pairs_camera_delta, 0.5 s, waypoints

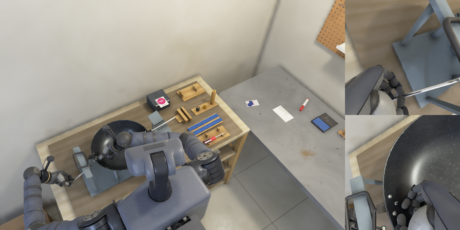R -379 225 1468, -70 71 9, -4 -17 98, 4, tips 18 34 107, 18 61 108, 6 43 74, -10 40 66, -21 39 60. L -510 353 1472, 78 57 28, 21 19 -96, 0, tips 16 -41 105, 19 -54 106, 7 -45 63, -10 -43 56, -22 -41 51. Base. Camera 1478, 2 -62 -78

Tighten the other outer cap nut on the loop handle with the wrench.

R: position x=-7 y=+1 z=-2 rotation rx=-14.4 ry=+11.7 rz=+2.4 grip=+1 thumb thumb_x=+0 thumb_y=+0 thumb_z=+0 index index_x=+0 index_y=+0 index_z=+0 middle middle_x=+0 middle_y=+0 middle_z=+0 ring ring_x=+0 ring_y=+0 ring_z=+0 little little_x=+0 little_y=+0 little_z=+0 | L: position x=+1 y=-1 z=-2 rotation rx=-11.5 ry=-0.1 rz=-1.9 grip=+1 thumb thumb_x=+8 thumb_y=-24 thumb_z=-16 index index_x=+8 index_y=+28 index_z=-29 middle middle_x=+0 middle_y=+0 middle_z=+0 ring ring_x=+0 ring_y=+1 ring_z=-1 little little_x=+1 little_y=+1 little_z=+1 | base forward=+0 left=+0 turn_left=+0.0
